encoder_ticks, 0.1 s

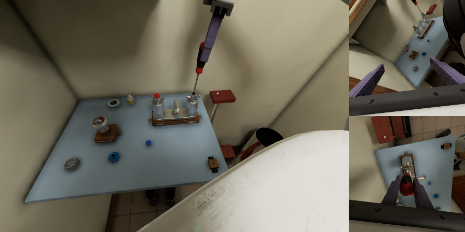R joints 129 59 -104 88 -68 102 164, 466 -343 313, 9 11 -99, -73 68 0, 33. L joints -10 39 100 141 -43 110 -43, 205 316 331, 70 -60 -38, -68 -42 -60, 128. Torso joints 350. Base. Head -30 48. Camera 138 -39 498, 58 -34 -74, -50 -87 0
3513,2719,862,3054,1276,3207,3914,33,1939,2491,3185,3651,1563,3296,1563,128,350,0,0,2048,1707,2593

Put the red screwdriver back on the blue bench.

3515,2712,868,3041,1279,3224,3875,29,1939,2491,3185,3650,1563,3297,1563,128,350,0,0,2048,1707,2593
